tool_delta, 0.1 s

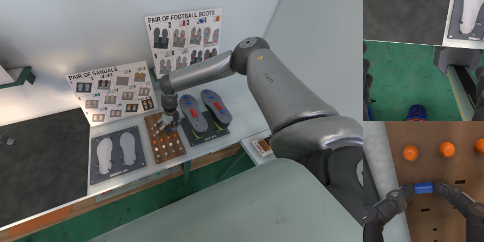R -59 640 426, -3 100 -1, -94 -4 -35, 22, tips 0 -20 145, 23 103 129, 0 19 146, -23 102 129. L -538 326 145, 0 100 0, 93 0 36, 126, tips 0 76 145, 23 -74 147, 0 -74 147, -23 -74 147. Base. Head -21 53. Camera 659, 0 80 60, 100 0 0

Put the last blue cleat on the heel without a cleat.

R500500500500500500483t500512495i500496503m500480492r500497503 L500500500500500500500 B500500500
